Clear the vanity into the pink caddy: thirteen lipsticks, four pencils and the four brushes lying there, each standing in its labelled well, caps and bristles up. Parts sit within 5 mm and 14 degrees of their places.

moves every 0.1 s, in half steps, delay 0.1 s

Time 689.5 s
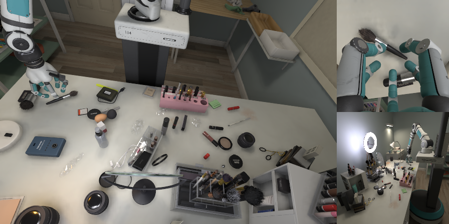C553 R390647373501600500405501469051t500466646i532490646m519527646r480527646l468489646e431496403

hold
hold
hold
hold
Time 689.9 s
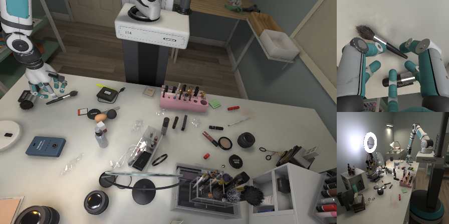C553 R389647373500600500405500468051t500466646i532490646m519527646r480527646l468489646e431497403

R503498500
hold
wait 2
R512492514501486498500
R521486526502468497500
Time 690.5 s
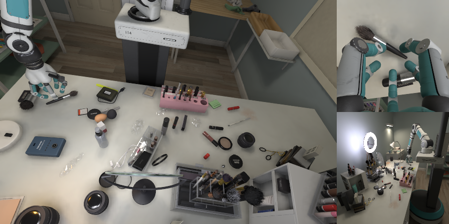C553 R389647373500600500405500468051t500466646i532490646m519527646r480527646l468489646e431497403

R521488528505444494500
R518494526507422490500
R518500523507414488500
R516502522505412486500
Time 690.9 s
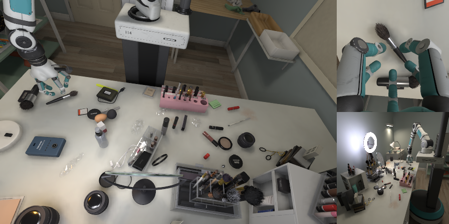C553 R393645379504600505426506433051t500466646i532490646m519527646r480527646l468489646e432494405

R514502518501410488500
R515504514496410489500
R516506512493410490500
R516508509492410491500
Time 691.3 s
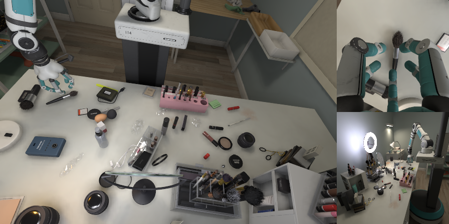C553 R397646382508599510486511402051t500466646i532490646m519527646r480527646l468489646e432495405

R515508506489410494500
R515508506488410496500
R515508506488410499500
R515508506489410502500
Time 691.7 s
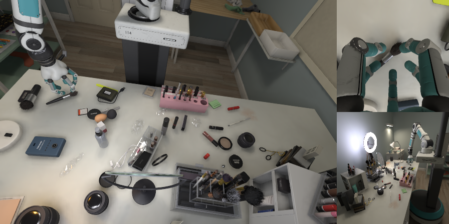C553 R400649384507599507553503415051t500466646i532490646m519527646r480527646l468489646e432495405

R515508506489410502500
R515512506490412503500
R512522504492420504500
R509532504495434504500
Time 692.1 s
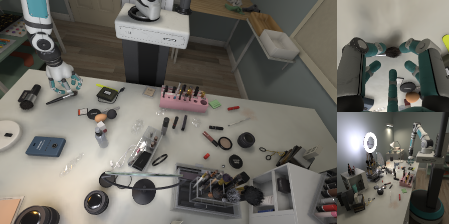C553 R403651385502600502595499468051t500466646i532490646m519527646r480527646l468489646e432494405

R506536505496460502500
R505536504t500501500i499500500m499499500r501499500l501500500
R502522501500498500500t500504500i496502500m497496500r503496500l504501500
Rt500508500i493503500m495493500r505493500l507503500
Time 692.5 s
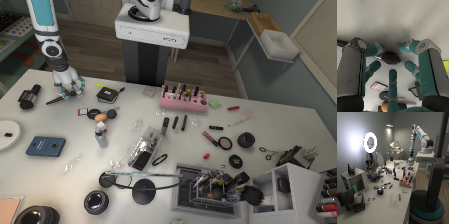C553 R404659385501600500600499500050t500467646i532489646m519527646r480527646l468489646e429499403

Rt500510500i490503500m494491500r506492500l510503500
Rt500511500i489503500m493491500r507491500l511504500
Rt500507500i493502500m497496500r503496500l510503500
R502500501t500498500i495502500m500500499r503496500l499499500
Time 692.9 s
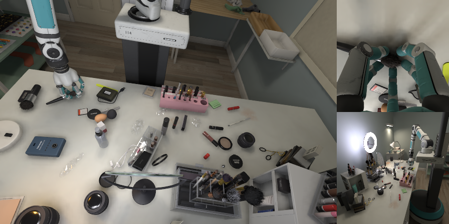C553 R404660385501600500600499500032t500475647i522493647m515520648r486519647l475492647e428500403

Rt500504498i498501499m496494497r502497498l505500497
Rt500508496i494502496m493490495r504494496l510502495
Rt500512495i490503494m491487493r507491494l515504493
Rt500512495i490504494m490487493r507490494l516504493
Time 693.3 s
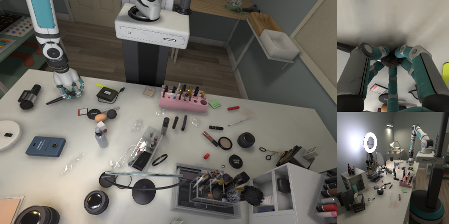C553 R404660385501600500600499500029t500476647i519494646m514519647r488516646l476493647e428500402

Rl515503493
Rl515501493
hold
hold
R502486501
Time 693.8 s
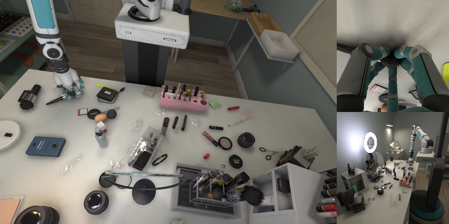C553 R404660385501600500600499500028t500477647i518494646m514519647r488516646l477494647e428500402

R502472501
R502458501
R502452501l516500493
R502456501
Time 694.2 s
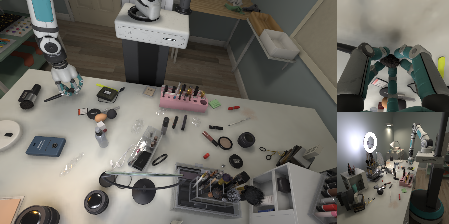C553 R404653385500600500600500500028t500477647i518494646m514519647r488516646l477494647e431496404

R502464501
R502480501
hold
R500498503i491504496m490488494r508492495l516499493
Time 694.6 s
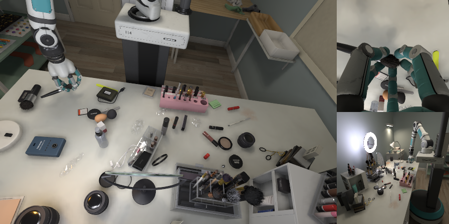C553 R404647385501600500600499500028t500476647i518494646m514519647r488516646l477494647e435490407

hold
hold
hold
R503486482506486499500
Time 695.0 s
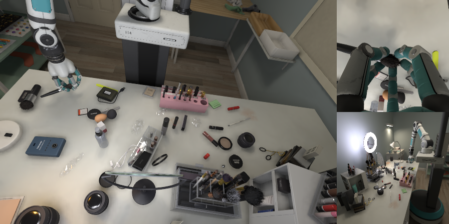C553 R404647386501600500600499500028t500476647i518494646m514519648r488516646l477494647e435490407

R502472464510466500500
R498462456520444503500
R488458456530428507500m490488493l516498493
R472450454533422512500
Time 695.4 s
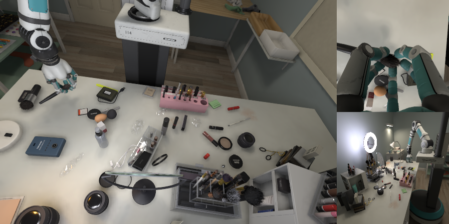C553 R404641378497599512595499531028t500476647i518494646m514519648r488516646l477494647e440489403

R460442453536424519500
R453432447536430525500
R449426439536434529500
R453426437530444530500
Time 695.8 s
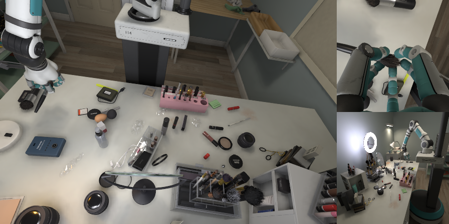C553 R394627367470591530564496577028t500476647i518494646m514519648r488516646l477494647e448488396

R461432443524456528500
R471446456518468523500l516497493
R481462468511480516500
R492480484506490509500
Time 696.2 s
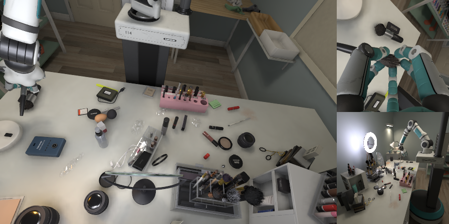C553 R385614355445577531539491592028t500476647i518494646m514519648r488516646l477493647e454488392

hold
R500498503
hold
hold
B499502500
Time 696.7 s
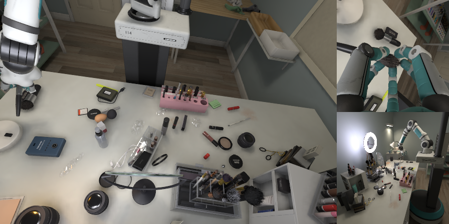C553 R384612354442575531536491593028t500476647i518494646m514519648r488516646l477493647e455488392

B497506500
B494510500
B492515500
B490519500
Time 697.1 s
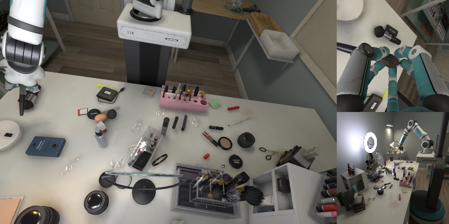C553 R387612355442575531536490593028t500476647i518494646m514519648r488516646l477493647e458488393

B487523500
B485526500
B484530500
B482534500
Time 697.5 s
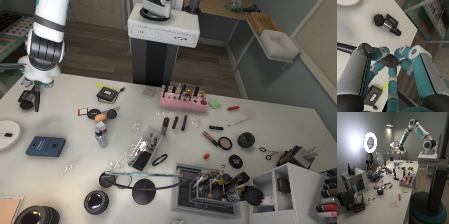C553 R400612361442575531536491593028t500476647i518494646m514519648r488516646l477493647e471488399

B480537500
B478540500
B477543500
B475546500
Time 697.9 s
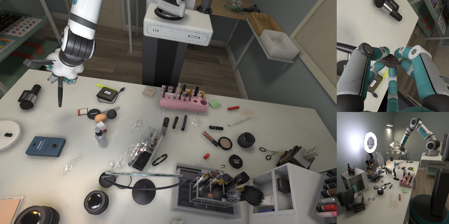C553 R416612369442575531536491593028t500476647i518494646m514519648r488516646l477493647e485488405

B474548500
B473550500
B472552500
B471553500
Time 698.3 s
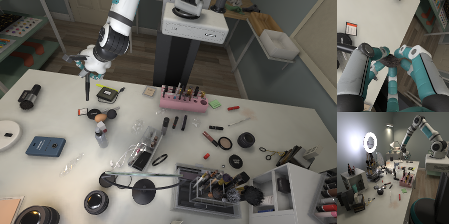C553 R439612379442575531537491593028t500476647i518494646m514519648r488516646l477493647e506488416

B471554500
B470555500
B470556500
B469557500
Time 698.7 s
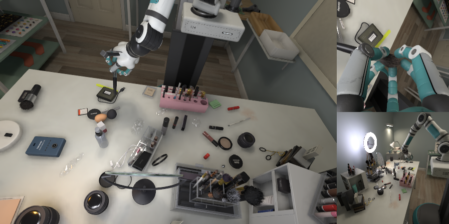C553 R464612391442575531537491593028t500476647i518494646m514519648r488516646l477493647e531488427

B469556500
B470555500
B471555500
B471554500
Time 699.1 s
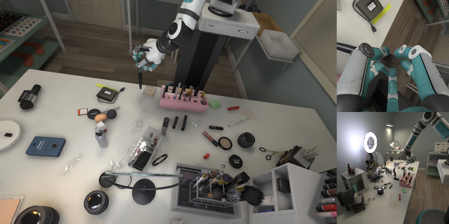C553 R493612404442575531536491593028t500476647i518494646m514519648r488516646l477493647e564488442

B471553500
B472551500
B474549500
Rt499512494i491503495m491488492r507493495 B475546500
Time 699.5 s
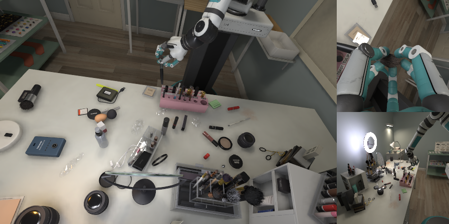C553 R514612414442575531537491593028t500476647i518494646m514519648r488516646l477493647e582488451

B476544500
B477541500
B479538500
B481535500
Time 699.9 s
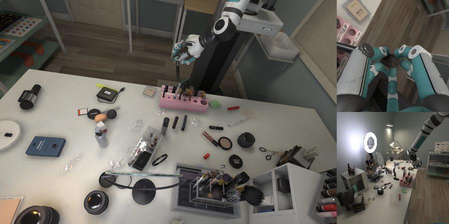C553 R533612423442575531536491593028t500476647i518493646m513519647r488515646l477493647e602488460

B483532500
R499500502 B485528500
B487524500
B489521500
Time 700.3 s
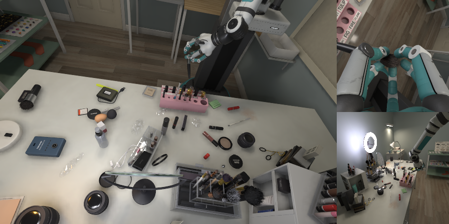C553 R548612430442575531536491593028t500476647i518493646m513519647r488515646l477493647e617488467

B491517500
B494512500
B496508500
hold
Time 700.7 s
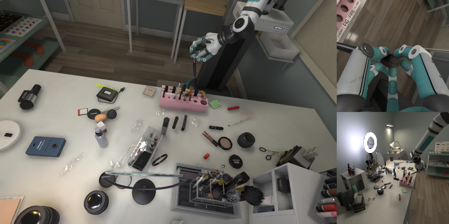C553 R555612433442575531536491593028t500476647i518493646m513519647r488515646l477493647e625488470

Rt499513494m492489494
hold
hold
hold
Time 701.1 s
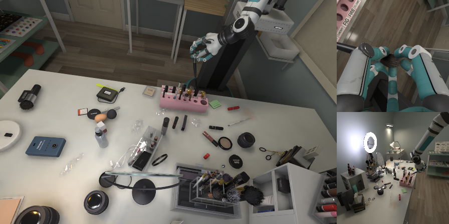C553 R555612433442575531536491593028t500476647i518493646m514519647r488516646l477493647e626488471

R511490486515488506500
R520482467534476515500
R529472444546466525500
R534462428553458533500
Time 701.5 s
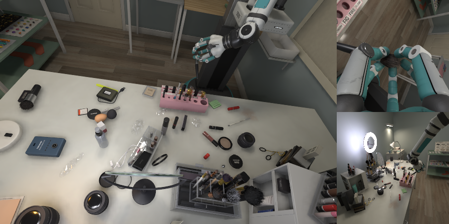C553 R557609428432565535526477594028t500476647i518493646m514519647r488516646l477493647e628490467

R531460416554450538500
R523464407552444541500
R513480400547438540500
R504500398544436535500
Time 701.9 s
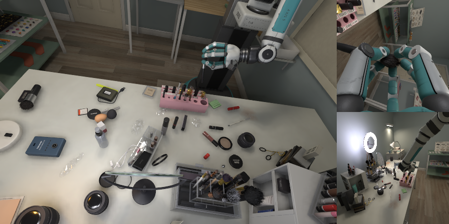C553 R562601408407529521502445583028t500476647i518493646m514519647r488516646l477493647e637500455

R502516404538440529500
R502526414532446521500
R498530433522464514500
R488532453512480507500
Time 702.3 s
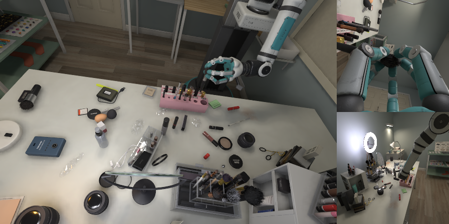C553 R563604386401508486485423562028t500476647i518493646m514519647r488516646l477493647e638511447

R486534472
R491532488
R497518498
R499506502
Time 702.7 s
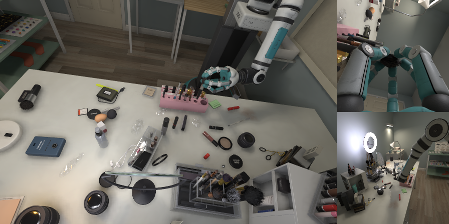C553 R562611380402507481483421559028t500476647i518493646m514519647r488516646l477493647e636519443

hold
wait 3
R498498503
hold
hold
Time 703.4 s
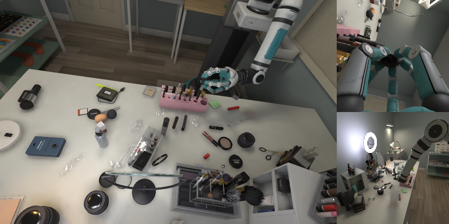C553 R561612380402507480483421559028t500476647i518493646m514519647r488516646l477493647e636520443

hold
R497508500502498501500
R497520500
R497518500
